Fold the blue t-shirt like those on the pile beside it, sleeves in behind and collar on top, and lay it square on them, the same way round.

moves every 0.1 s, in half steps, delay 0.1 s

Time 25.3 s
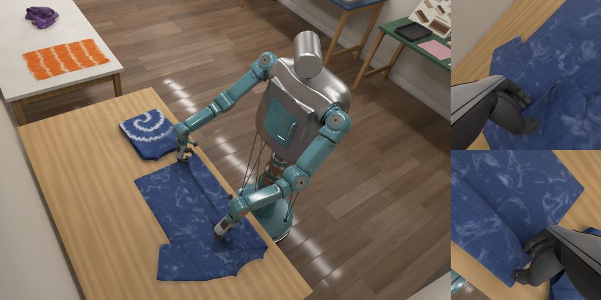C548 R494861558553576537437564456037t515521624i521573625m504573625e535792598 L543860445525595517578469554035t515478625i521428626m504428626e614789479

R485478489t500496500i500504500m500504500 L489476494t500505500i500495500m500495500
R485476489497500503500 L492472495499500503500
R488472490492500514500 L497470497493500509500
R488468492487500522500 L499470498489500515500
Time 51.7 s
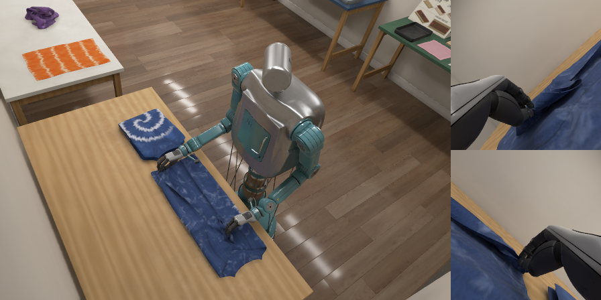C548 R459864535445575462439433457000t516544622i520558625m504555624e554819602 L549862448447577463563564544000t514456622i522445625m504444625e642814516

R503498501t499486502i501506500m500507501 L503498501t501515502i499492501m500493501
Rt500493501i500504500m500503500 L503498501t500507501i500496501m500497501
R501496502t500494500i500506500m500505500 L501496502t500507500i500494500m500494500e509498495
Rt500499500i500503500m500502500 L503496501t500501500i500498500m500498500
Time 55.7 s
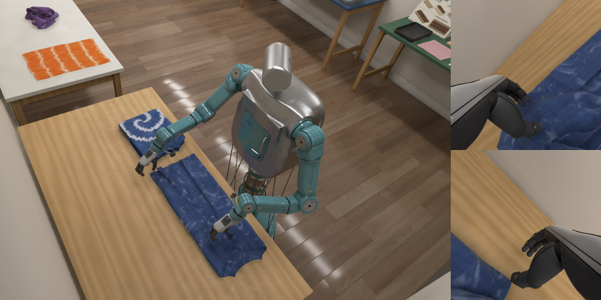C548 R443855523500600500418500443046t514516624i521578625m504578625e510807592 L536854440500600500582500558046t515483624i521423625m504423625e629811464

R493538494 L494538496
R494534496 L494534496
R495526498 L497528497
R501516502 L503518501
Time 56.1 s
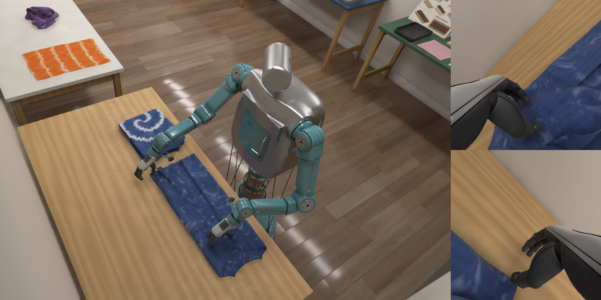C548 R441863522500600500418500443046t514516624i521578625m504578625e510806589 L535862439500600500582500557046t515483624i521423625m504423625e627812466

R509508507 L511508506
R520506514 L520504512
R526502518 L526502518
R530502523 L527502520
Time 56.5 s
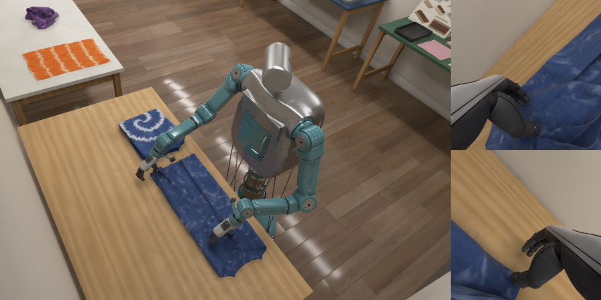C548 R444865524500600500418500443046t514516624i521578625m504578625e512807590 L538864440500600500582500558046t515483624i521423625m504423625e629812467

R530502523 L529502519
R532502522 L529502521
R535502523 L532502522
R535502525 L533502524
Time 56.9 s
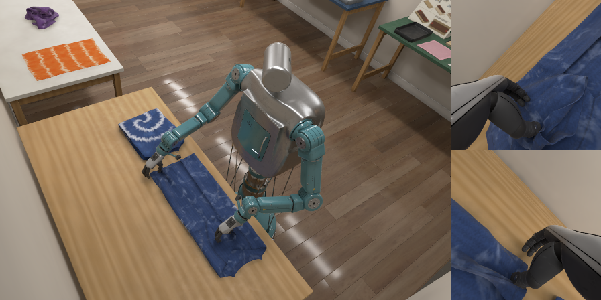C548 R450865528500600500418499443046t514516624i521578625m504578625e517811597 L544864445499600500582500558046t515483624i521423625m504423625e636812469

R536502527 L535502523
R538500526 L535502523
R540502527 L535502523
R539502528 L535500523
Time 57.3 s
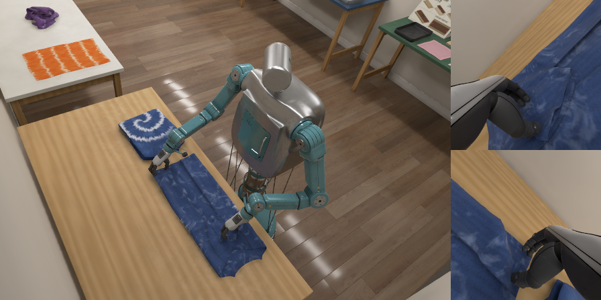C548 R458865534500600500418499443046t514516624i521578625m504578625e523813604 L551864450499600500582500558046t515483624i521423625m504423625e643811473

R538502526 L535500523
R535502525 L533502524
R533502524 L531502520
R529500521 L529502519
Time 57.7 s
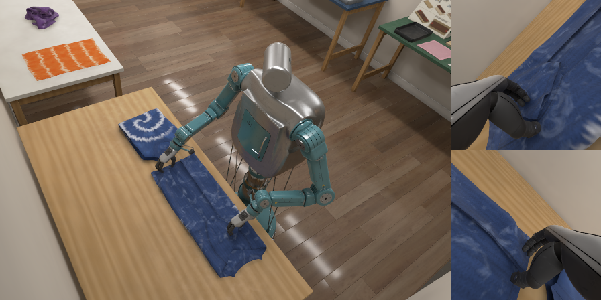C548 R466865539500600500418500443046t514516624i521578625m504578625e529814611 L559864455499600500582500558046t515483624i521423625m504423625e650809476

R526500518 L526502518
R523500515 L523500515
R518500513 L518500513
R512496510 L512496510
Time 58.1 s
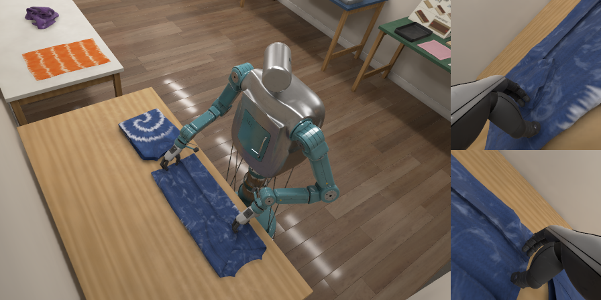C548 R472865543500600500418500443046t515516624i521578625m504578625e533815616 L564864458499600500582501558046t515483624i521423625m504423625e656807479

R508488505 L510488509
R508478503e494496513 L505476509
R505466502e490494512 L504466509e506494489
R503456501e490494508 L498458511e502496489
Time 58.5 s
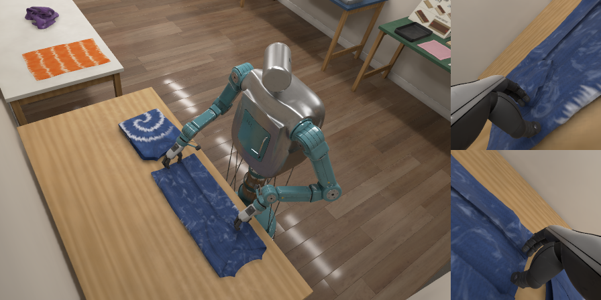C548 R474862544500600500418500443046t514516624i521578625m504578625e534814619 L566861460499600500582500558046t515483624i521423625m504423625e658806480

R500448500 L492450514
R500438500 L486442520
R500430500 L480434527
R500442500 L483444524
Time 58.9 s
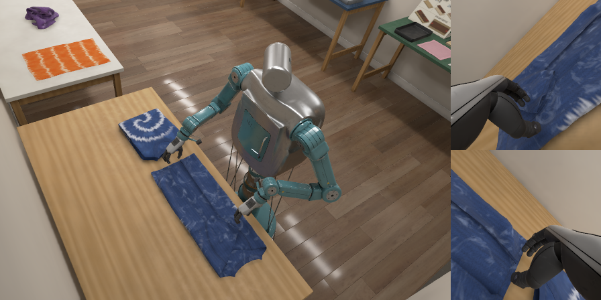C548 R474850544500600500418500443046t514516624i521578625m504578625e532813620 L564850464500600500582500558046t515483624i521423625m504423625e658806479

R498470501 L492472512
hold
L500500500
hold
R499500498500498500500 L497500503t500501500
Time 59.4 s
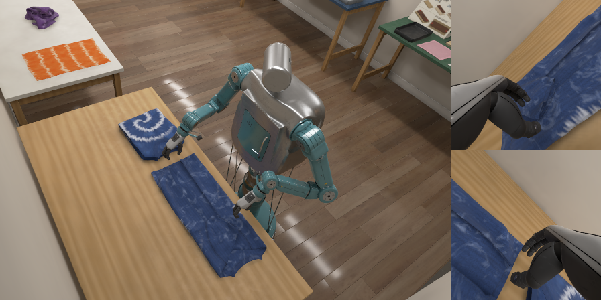C548 R474844545500600500418500443046t514516624i521578625m504578625e530812620 L562844466500600500582500558046t515483624i521423625m504423625e655808479

R496500489500490500500 L479502519500494500500
R491502478500480500500 L460504537500486500500
R489504470500474500500 L451502546500482500500
R489504470500474500500 L450502549500484500500m500499500
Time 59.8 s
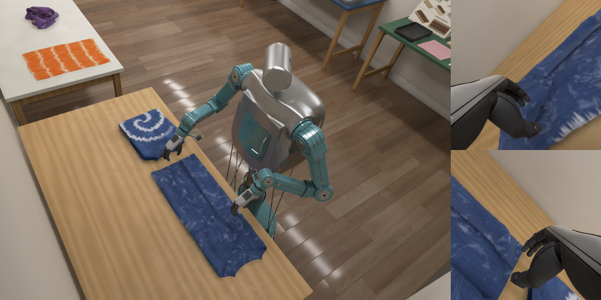C548 R473844542500600500423500437046t515516624i521578625m504578625e527812619 L558845470500600500579500561046t515484624i521423625m504423625e649812484

R490502469500474500500 L450502549500484500500
R490502469500474500500 L450502549500484500500e435520531
R491502471500474500500 L450502549500484500500e436514505
R489502470499474498500t501499500i500501500m500501500 L451502546500484500500t500501500i500499500e435510497
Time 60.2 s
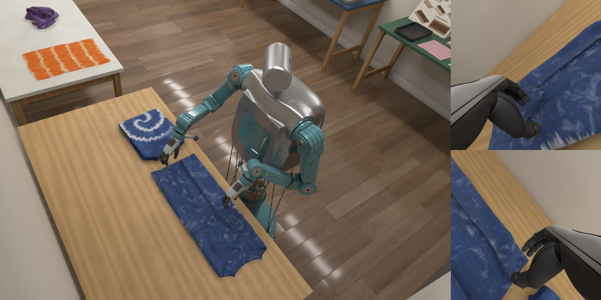C548 R471845536500600500436500423046t515516624i521578625m504578625e520810617 L548845480500600500571500571047t515484624i521423625m504422625e635818495

R490502469499472498500 L451502546500482500500e435508516
R489502470498474501500 L451502546500482500500e437504537
R489502472498474501500 L452502548502484499500e441500546
R492502473500476500500 L455502545502486499500e441498525
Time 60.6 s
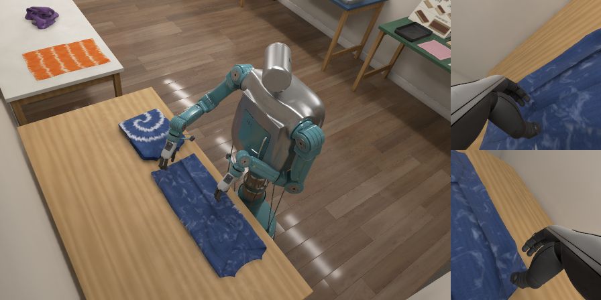C548 R468846529500600500452500412048t515516624i521578625m504578625e514807613 L537845490500600500561500579048t515485624i521422625m504422625e621820498

R495502482500484500500 L470502529501490502500e452500469
Le463498420
Le467490401
Le461482404
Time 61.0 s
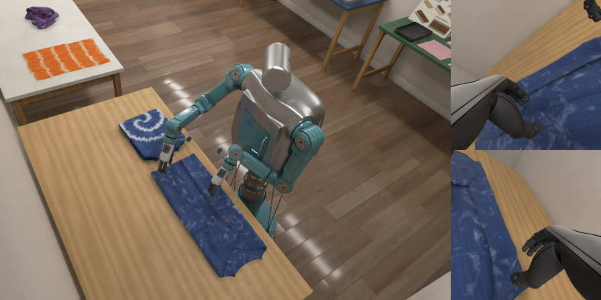C548 R467846526500600500463500407048t515515624i521578625m504578625e510806610 L531846497499600500555501584048t515485624i521422625m504422625e611819494

Le457474409
Le453468417
Le450462425
R500500500 Le448458432
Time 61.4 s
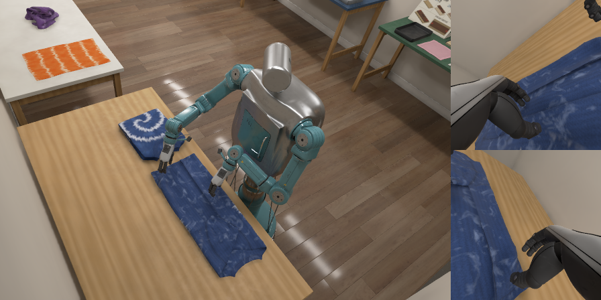C548 R467846526500600500463500407048t515515624i521578625m504578625e510806610 L531846497499600500555501583048t515485624i521422625m504422625e602814474

Le447452439
Le445448446
Le443444451
Le441440458
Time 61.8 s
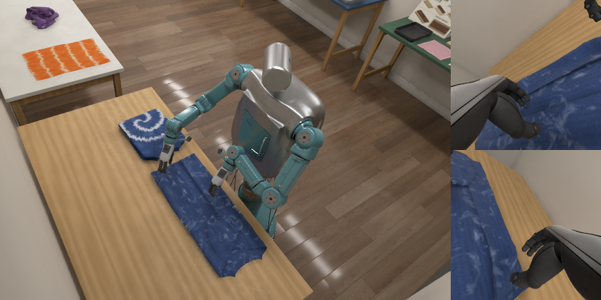C548 R467846526500600500463500407048t515515624i521578625m504578625e510806610 L531846497499600500555501583048t515485624i521422625m504422625e591804461

Le441434465
Le441430473
Le439428480
Le440426489
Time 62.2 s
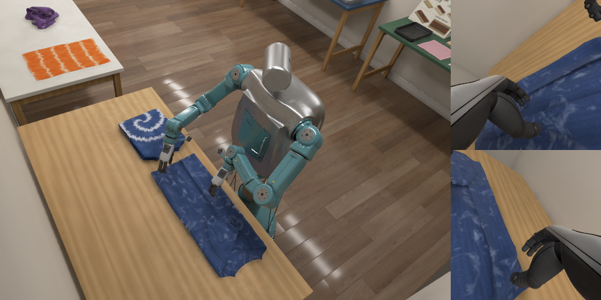C548 R467846526500600500463500407048t515515624i521578625m504578625e510806610 L531846497499600500555501583048t515485624i521422625m504422625e579791453

R499500498500498500500t500499500 L495500504501498497500m500499500e442432501
R495500487500488500500 L478500521501492497500e444456528
R493502475500478500500 L459502539499486498500e451486551
R489502470500474500500 L450502549500484500500e460506563
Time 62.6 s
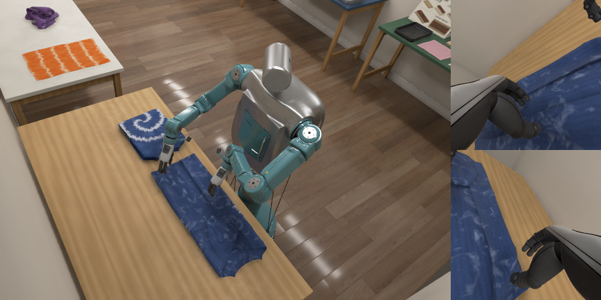C548 R467846525500600500466500406048t515515624i521578625m504579625e509805609 L529846498500600500553500585048t515485624i521422625m504421625e567778454

R490504469500474500500i500501500m500501500 L450502549500484500500t500501500i500499500e467514564
R490502469500474500500 L452502548500484500500e476520565
R492500473500476500500 L457502544500484500500e488528563
R494500485500486500500 L474500527e497520537
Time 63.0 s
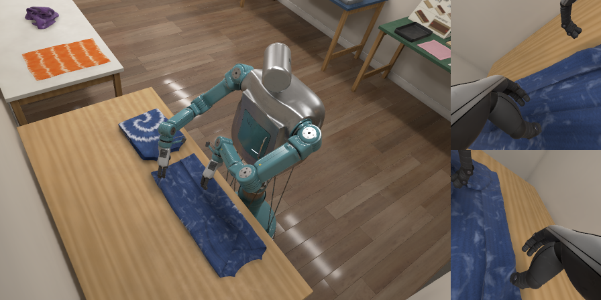C548 R465847518500600500485500401049t515515624i521579625m504579625e504803602 L519847508500600500543500590049t515485624i521421625m504421625e559780468

hold
L500500500501500502500
hold
hold
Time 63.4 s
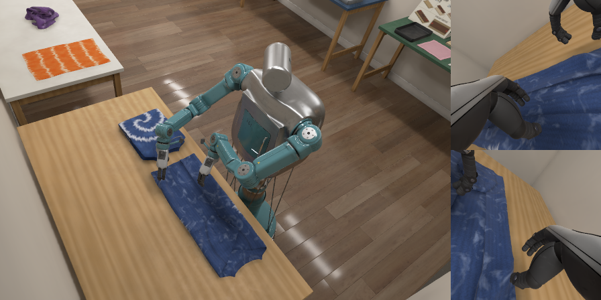C548 R464847516500600500491500400049t515515624i521579625m504579625e503801600 L515847512500600500539500592049t515485624i521421625m504421625e559783473

hold
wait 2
R500502500
hold
hold
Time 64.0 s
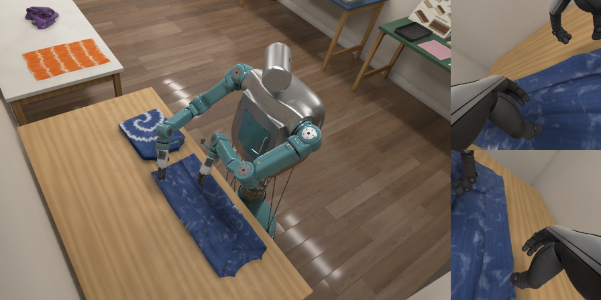C548 R464847516500600500491500400049t515515624i521579625m504579625e503801600 L515847512500600500539500592049t515485624i521421625m504421625e559783473

hold
B499498502
B496491509
B493482518
B491473526
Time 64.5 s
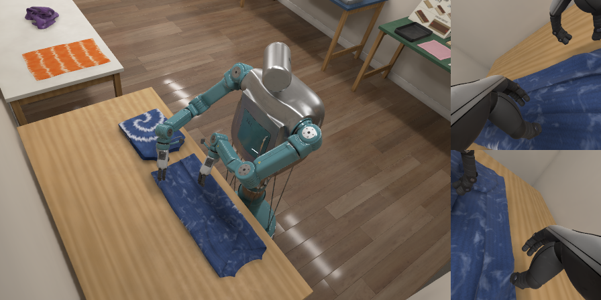C548 R464847516500600500493500400049t515515624i521579625m504579625e502802600 L516847513500600500537500593049t515485624i521421625m504421625e559783474

B488464534
B486457542
B485451548
B483445553
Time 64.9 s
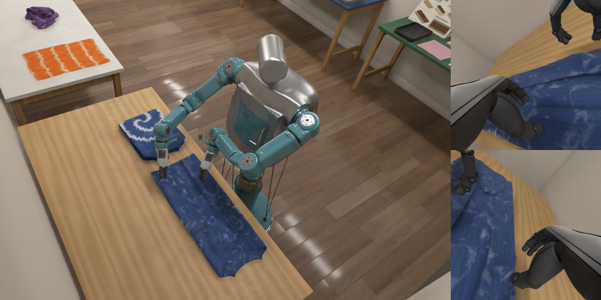C548 R464847519500600500505500400049t515515624i521579625m504579625e493801606 L516847521500600500526500597049t515485624i521421625m504421625e563783486

B482441557
R499500503 B481438559
B481437561
B481437562
